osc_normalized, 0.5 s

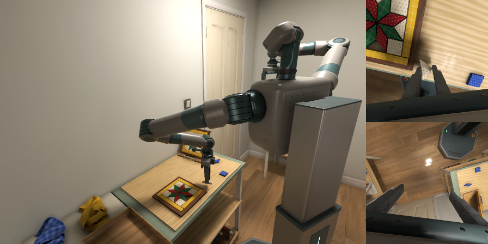R 489 -410 531, 0 0 -100, 0 100 0, 128. L 338 220 64, 0 0 -100, 73 -69 0, 29. Base. Camera -470 687 763, 88 -36 -32, -39 -92 -6

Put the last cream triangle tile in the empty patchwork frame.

[0.000, 0.002, 0.000, 0.000, 0.000, 0.000, -1.00, -0.073, 0.284, 0.045, -0.002, -0.001, 0.537, 1.00, 0.000, 0.000, 0.000]
